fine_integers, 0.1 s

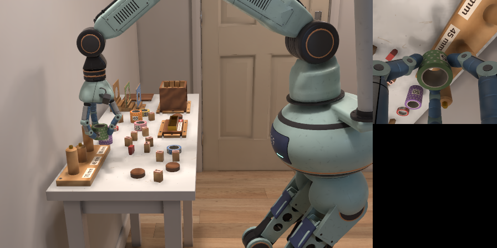R 582 -2 99, 0 0 -100, 99 -17 0, 37, tips 0 -27 146, 23 13 146, -23 13 146. Camera 489 1165 501, -12 -94 -32, -99 14 -2
58249,-233,9933,23983,20267,-31,3729,0,-2670,14603,2305,1328,14632,-2309,1329,14633

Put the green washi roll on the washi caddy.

61592,760,11408,24023,20192,8,2280,0,-808,13796,-83,-65,13336,80,-63,13337
